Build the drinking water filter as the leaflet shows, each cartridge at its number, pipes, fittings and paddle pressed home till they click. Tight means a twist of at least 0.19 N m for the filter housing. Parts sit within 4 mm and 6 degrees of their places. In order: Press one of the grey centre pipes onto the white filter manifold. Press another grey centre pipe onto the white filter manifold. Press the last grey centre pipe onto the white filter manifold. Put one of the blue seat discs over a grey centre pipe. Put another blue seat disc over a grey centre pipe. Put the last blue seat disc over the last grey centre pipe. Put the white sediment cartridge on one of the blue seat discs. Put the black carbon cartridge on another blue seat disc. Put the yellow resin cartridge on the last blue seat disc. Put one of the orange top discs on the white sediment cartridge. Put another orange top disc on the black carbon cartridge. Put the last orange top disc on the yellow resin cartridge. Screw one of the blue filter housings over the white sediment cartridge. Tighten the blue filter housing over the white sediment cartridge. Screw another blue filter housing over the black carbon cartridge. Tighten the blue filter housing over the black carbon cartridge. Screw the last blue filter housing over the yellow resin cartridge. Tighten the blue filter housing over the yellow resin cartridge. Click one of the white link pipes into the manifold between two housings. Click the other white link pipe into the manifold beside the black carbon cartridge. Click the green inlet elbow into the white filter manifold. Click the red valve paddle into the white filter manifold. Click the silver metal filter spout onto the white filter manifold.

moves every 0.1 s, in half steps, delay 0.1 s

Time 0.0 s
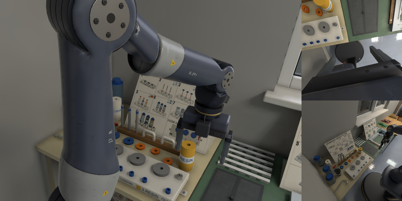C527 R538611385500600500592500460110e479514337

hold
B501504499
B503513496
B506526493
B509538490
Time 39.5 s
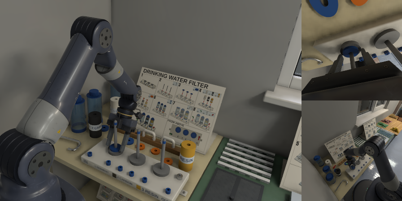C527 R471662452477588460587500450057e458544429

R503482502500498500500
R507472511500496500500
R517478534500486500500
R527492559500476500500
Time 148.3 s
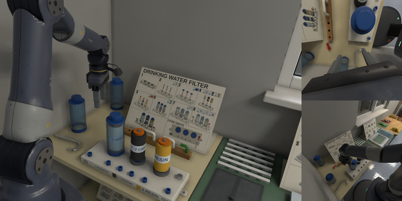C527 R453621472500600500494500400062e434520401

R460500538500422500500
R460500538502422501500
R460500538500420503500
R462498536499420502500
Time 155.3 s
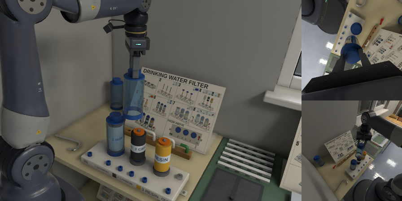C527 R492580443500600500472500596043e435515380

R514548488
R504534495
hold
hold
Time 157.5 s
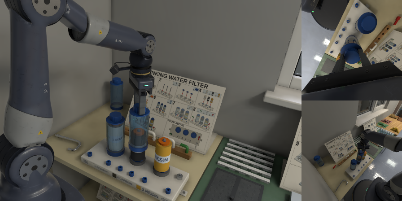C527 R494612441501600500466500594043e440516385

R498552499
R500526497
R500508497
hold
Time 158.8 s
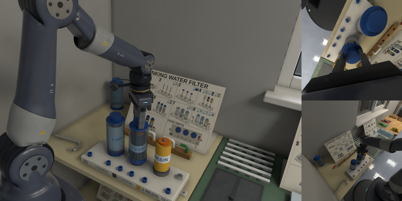C527 R494624440500600501466499594043e445518389

hold
R500500500500526500500
R500500500500572500500
R500502500500602500500
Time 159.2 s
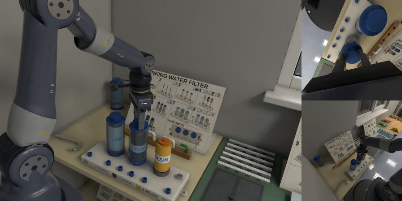C527 R494625441500600501481499598043e445518390

R500502500500610500500
R500502500500616500500
R502502501500614500500
R503502500500614500500
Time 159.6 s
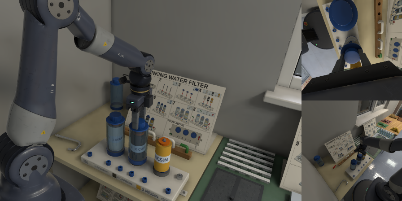C527 R494625441500600501560499580043e445518390

R503502500500616500500
R503502500498614499500
R501502498500614500500
R501502498500614500500
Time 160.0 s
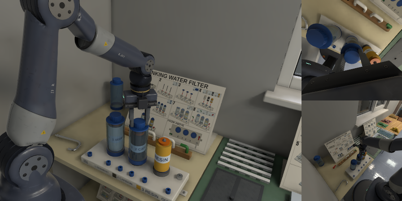C527 R495625441501600500599499516043e446519390

R501502498500614500500
R501500498500612500500
R501500498500614500500
R502500497500614500500
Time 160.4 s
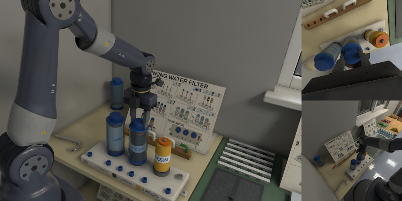C527 R495625441500600500577500436043e446519390

R502500497499614502500
R500500497499614502500
R500500497500614500500
R500500497500616500500
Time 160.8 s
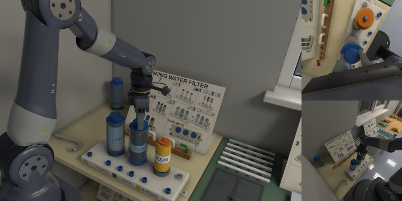C527 R495625441500600500502500400043e446519390

R500500497500614500500
R500500497500612500500
R500502497500614500500
R500502497500614500500
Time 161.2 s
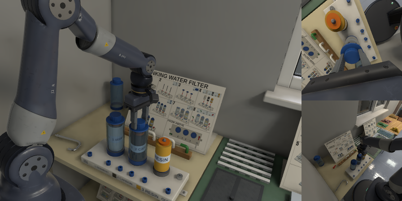C527 R495625440500600500418500442043e446519390

R498502499500614500500
R498502499500614500500
R498502499500614500500
R498500499500588500500
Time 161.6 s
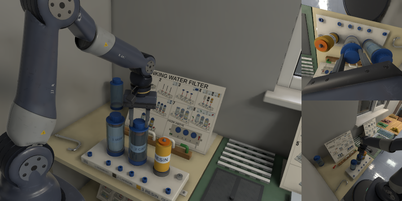C527 R495625440500600501403500524043e446519390

R500500500500544500500
hold
hold
R501502498500500500510
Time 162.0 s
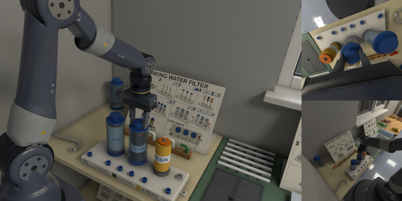C527 R494625440500600501414500552043e446519390

R501502498500500500509
hold
hold
R498498499500492500500
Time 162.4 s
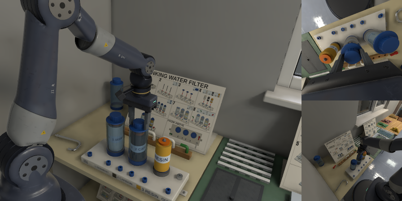C527 R495626440500600501414500552052e446519390

R500498500500450500500
R500498500500406500500
R500498500500384500500
R500498500500380500500
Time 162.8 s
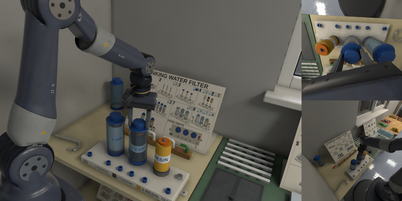C527 R495625440500600500400500496052e446519390

R500498500500380500500
R500498500500382500500
R501498498500380500500
R501498498500380500500
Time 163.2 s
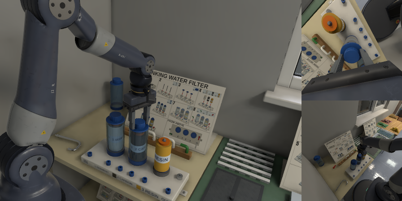C527 R495625441500600500442500419052e446519390

R500498500500384500500
R500498500500382500500
R500500500500380500500
R501500498500380500500
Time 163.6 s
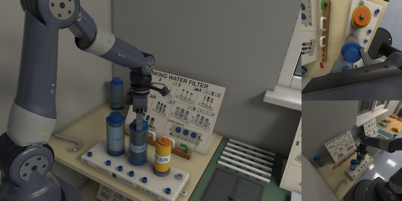C527 R495625441500600500515500401052e446519390

R500500497500382500500
R500500497500380500500
R500498500500382500500
R500498500500380500500
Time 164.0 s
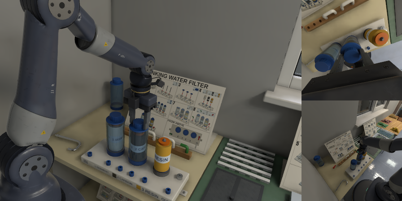C527 R495625441500600501592500460052e446519390

R500500500500380500500
R498500499500382500500
R498500499500382500500
R501500498500382500500
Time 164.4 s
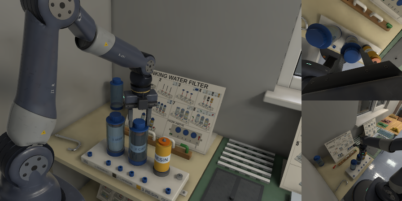C527 R495625441500600501593500536052e446519390

R501500498500380500500
R501498498500380500500
R498498499500384500500
R498500499500382500500
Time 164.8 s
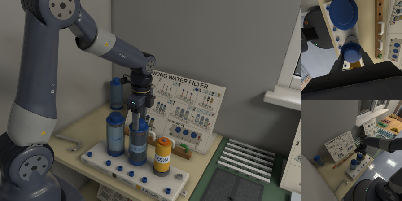C527 R495625441500600500520500598052e446519390

R498500499500380500500
R500500500501390498460
R501498498501430498460
R501498498500476500460
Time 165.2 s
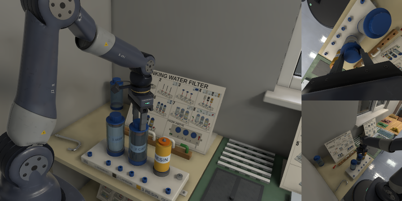C527 R495625441500600500448500585044e446519390

R500498500500496500460
R500498500500508500490
R501500498500550500490
R501500498500596500490
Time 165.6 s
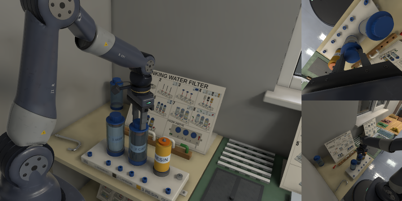C527 R495625441500600500460500592043e446519390

R500500500500616500500
R500500500500618500500
R500500500500618500500
R500500500500620500500
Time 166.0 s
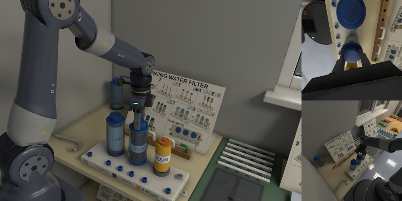C527 R495625441500600500545500589043e446519390

R500500500500620500500
R500500500500618500500
R500500500500618500500
R501500498500618500500
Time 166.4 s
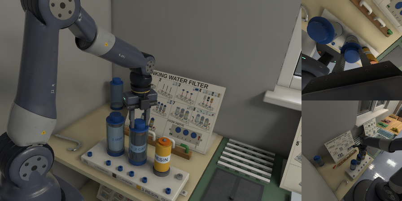C527 R495625441500600500598500520043e446519390

R501500498500618500500
R500500500500618500500
R500500500500620500500
R501500498500618500500
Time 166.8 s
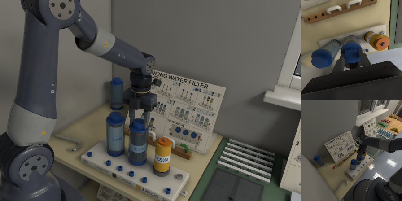C527 R495625441500600500577500436043e446519390

R501500498500618500500
R501500498500618500500
R501500498500618500500
R501500498500620500500
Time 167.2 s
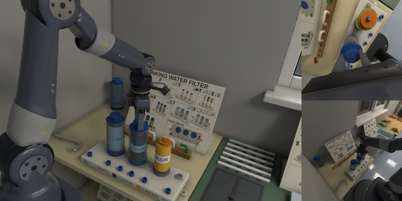C527 R495626441500600501499501400043e446519390

R501500498500620500500
R501500498500620500500
R501500498500620500500
R501500498500620500500
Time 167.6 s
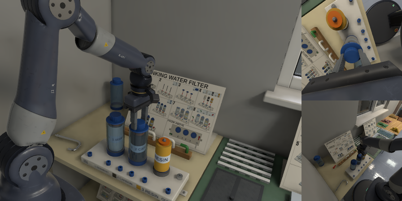C527 R495626441500600501428500431043e446519390

R501500498500618500500
R501500498500618500500
R501500498500620500500
R501500498500610500500
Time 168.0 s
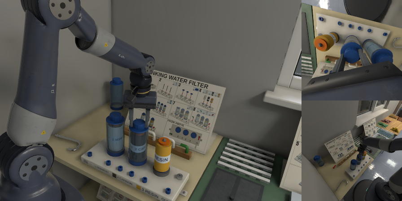C527 R495626441500600501403500524043e446519390

R501500498500568500500
R501498498500524500500
hold
hold
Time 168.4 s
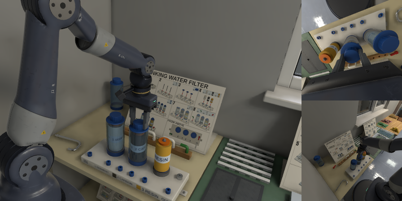C527 R495626441500600500415500552043e446519390

R501498498500498500510
R501498498500498500509
hold
hold
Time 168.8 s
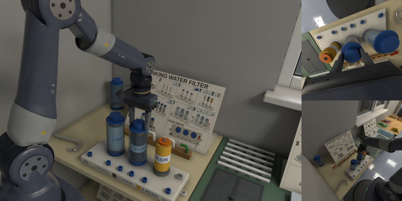C527 R495626441500600500414500552053e446519390

R498500499500492500500
R498500499500452500500
R500500500500406500500
R500500500500386500500
R500500500500382500500
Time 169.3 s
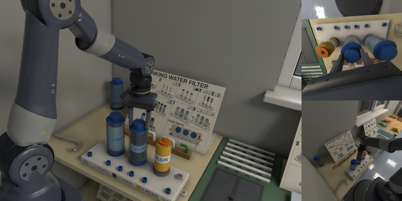C527 R495626441500600500400500507052e446519390

R500498497500382500500
R500498497500380500500
R501500498500382500500
R500500500500382500500
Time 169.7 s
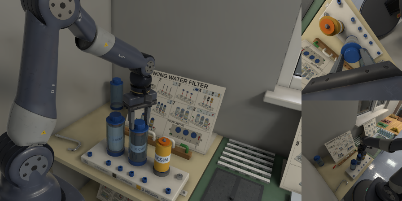C527 R495626440500600500425501434052e446519390

R500498500500380500500
R498498499500380500500
R500500500500382500500
R501500498500384500500
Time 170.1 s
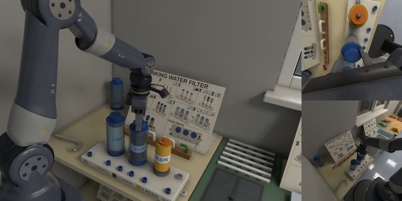C527 R495626441500600501505501400052e446519390

R501500498500382500500
R498498499500380500500
R498500499500380500500
R500500500500382500500
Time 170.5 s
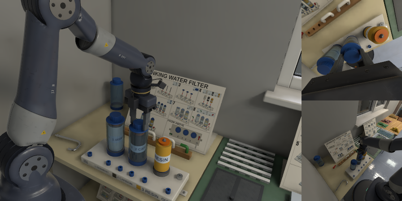C527 R495626441500600501581500441052e446519390

R501500498498382499500
R501498498498382499500
R498498499500382500500
R498500499500382500500
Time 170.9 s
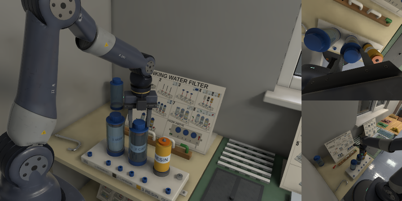C527 R495626441500600500593500536052e446519390

R501500498500382500500
R501498498500382500500
R500498500500382500500
R498500499500382500500
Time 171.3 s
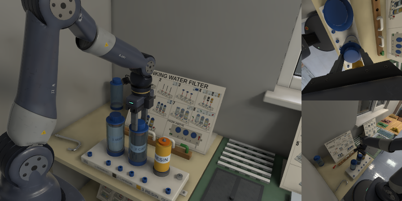C527 R495626441500600500530500595052e446519390

R498500499500380500500
R501500498500388500460
R501498498500432500460
R500500500500476500460
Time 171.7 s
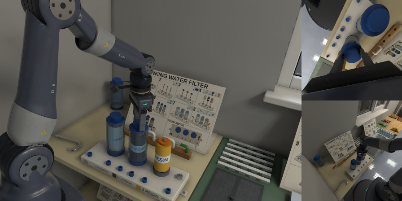C527 R495626441500600500450500587044e446519390

R500498497500496500490
R500498497500508500490
R500500497500550500490
R500500497500596500500
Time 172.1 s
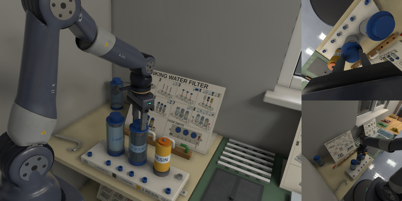C527 R495626441500600500452500588043e446519390

R498500499500616500500
R498500499500620500500
R498500499500618500500
R500500500500618500500
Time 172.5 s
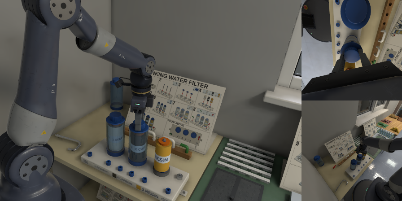C527 R495626441500600500525500597043e446519390

R500500500500618500500
R500500500500618500500
R500500500500620500500
R500500500500620500500
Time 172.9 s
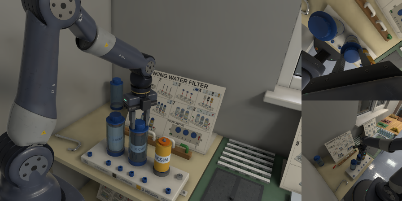C527 R495626440500600500595500531043e446519390

R502500501500618500500
R502500501500618500500
R502500501500620500500
R502500501500618500500
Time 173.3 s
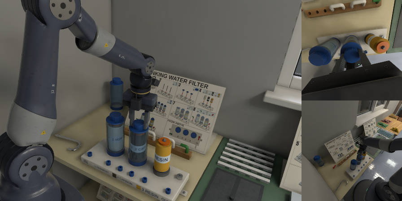C527 R495626440500600500583500445043e446519390

R502500501500618500500
R503500500500620500500
R503500500500618500500
R503500500500618500500
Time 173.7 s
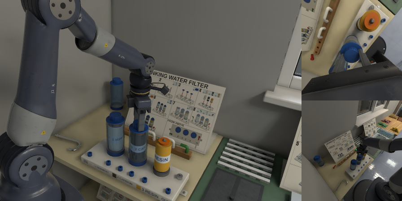C527 R494626441500600501520501402043e446519390

R503500500500620500500
R503500500500618500500
R501500498500620500500
R502500497500620500500
